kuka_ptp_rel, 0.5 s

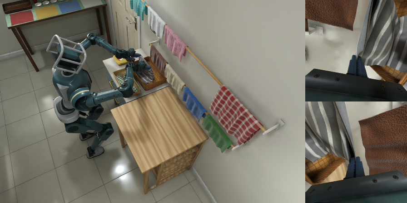R joints 108 24 -111 94 39 -60 1, 657 -80 210, 89 1 -45, 45 2 89, 3. L joints 98 29 -97 97 33 -69 -6, 648 98 215, 90 2 -44, -44 -1 -90, 4. Torso joints 297. Base. Camera 9 -1206 1510, 31 50 -81, 87 -49 3

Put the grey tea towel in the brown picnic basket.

R: PTP_REL {A1 -4.26, A2 -2.14, A3 -0.54, A4 -6.98, A5 -4.54, A6 4.34, A7 0.53}
R: GRIP(3.3)
L: PTP_REL {A1 -3.27, A2 -2.48, A3 -0.88, A4 -6.98, A5 -4.37, A6 4.85, A7 0.54}
L: GRIP(4.5)
